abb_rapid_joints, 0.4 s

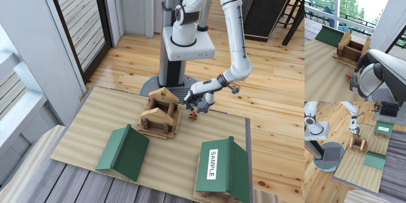R joints -15 32 108 -70 75 144, 601 -44 59, 29 -18 -94, -37 -93 7, 2, tips 24 49 155, 25 84 156, 9 62 106, -14 57 94, -30 56 85. Torso joints 473. Base. Camera 1177 -322 872, -63 7 -77, 10 99 0
MoveAbsJ [-15.0,32.3,108.3,-70.4,75.3,144.1], vmax, fine, tool0;
g_MoveTo 2.3;
Set_thumb [24.4,49.3,155.2];
Set_index [25.5,84.0,156.3];
Set_middle [9.1,61.8,105.9];
Set_ring [-13.9,57.2,93.9];
Set_little [-30.4,55.5,84.7];
Set_torso [472.8];
Set_base [0.0,0.0,0.0];

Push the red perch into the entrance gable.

MoveAbsJ [-14.6,35.1,108.3,-70.9,72.9,147.3], vmax, fine, tool0;
g_MoveTo 2.1;
Set_thumb [24.2,49.0,154.9];
Set_index [25.3,84.1,156.2];
Set_middle [9.0,61.9,106.3];
Set_ring [-14.0,57.1,93.6];
Set_little [-29.8,54.8,84.4];
Set_base [0.1,0.0,0.0];
